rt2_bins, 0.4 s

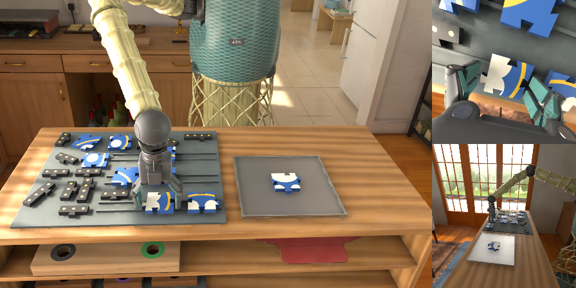R 889 -208 35, 0 0 -100, -8 100 0, 94. Base. Camera 1680 -42 725, -85 -2 -53, -3 100 2

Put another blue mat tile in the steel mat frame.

0 128 128 128 128 128 128 72 128 128 128
